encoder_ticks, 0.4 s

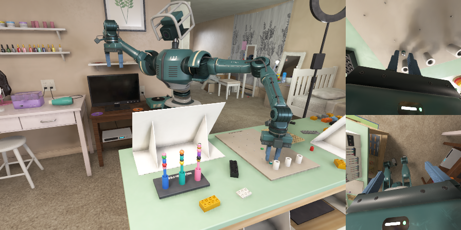R joints 138 43 -108 106 -53 97 -120, 377 -177 404, 0 0 -100, 0 -100 0, 110. L joints 61 99 -99 72 109 -57 -11, 222 693 36, 0 -1 -100, -38 92 0, 24. Torso joints 397. Base. Camera 1044 790 504, -73 -59 -35, -62 78 -1
3617,2538,823,3259,1447,3147,684,110,2742,3180,925,2867,3284,1402,1922,24,397,0,0,2048

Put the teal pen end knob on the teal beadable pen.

3617,2538,823,3259,1447,3147,684,110,2733,3163,905,2853,3302,1428,1914,24,397,0,0,2048
